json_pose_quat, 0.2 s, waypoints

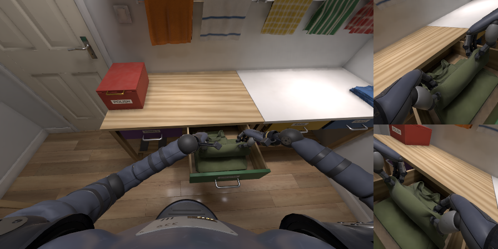R 442 -281 148, -12 29 -95, 93 36 0, 2, tips 18 43 122, 21 61 126, 4 58 125, -13 55 122, -27 55 109. L 426 -98 146, -9 -28 -96, -97 25 2, 3, tips 17 -44 121, 21 -62 126, 4 -60 125, -13 -55 122, -27 -56 109. Base. Head 0 52. Camera 125 0 728, 62 0 -79, 0 -100 0
{"right": {"position": [0.442, -0.281, 0.148], "rotation": [0.132, -0.557, -0.816, -0.088], "gripper": 0.002, "thumb": [0.018, 0.043, 0.122], "index": [0.021, 0.061, 0.126], "middle": [0.004, 0.058, 0.125], "ring": [-0.013, 0.055, 0.122], "little": [-0.027, 0.055, 0.109]}, "left": {"position": [0.426, -0.098, 0.146], "rotation": [0.122, 0.606, -0.781, 0.085], "gripper": 0.003, "thumb": [0.017, -0.044, 0.121], "index": [0.021, -0.062, 0.126], "middle": [0.004, -0.060, 0.125], "ring": [-0.013, -0.055, 0.122], "little": [-0.027, -0.056, 0.109]}, "base": [0.000, 0.000, 0.000], "head": [0.001, 0.908]}

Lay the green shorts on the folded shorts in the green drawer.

{"right": {"position": [0.427, -0.282, 0.131], "rotation": [0.139, -0.557, -0.814, -0.083], "gripper": 0.000, "thumb": [0.019, 0.071, 0.107], "index": [0.020, 0.039, 0.117], "middle": [0.004, 0.050, 0.121], "ring": [-0.013, 0.054, 0.122]}, "left": {"position": [0.412, -0.099, 0.129], "rotation": [0.133, 0.607, -0.780, 0.077], "gripper": 0.000, "thumb": [0.020, -0.069, 0.108], "index": [0.020, -0.040, 0.117], "middle": [0.004, -0.051, 0.121], "ring": [-0.013, -0.054, 0.122], "little": [-0.027, -0.057, 0.109]}}
